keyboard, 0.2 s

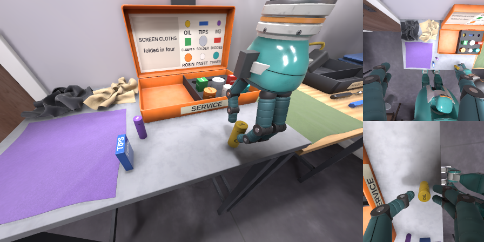R 118 168 174, -1 100 0, 22 0 -98, 35, tips 0 -27 146, 12 26 147, -12 25 146. L -240 -243 241, 0 100 0, 97 0 26, 126, tips 0 75 145, 12 -74 147, -12 -74 147. Base. Head -15 42. Camera 226, 0 67 74, 100 0 0

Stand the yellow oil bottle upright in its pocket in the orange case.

R> x11 thumb 0 6 0 index 0 -6 0 middle 0 -5 0
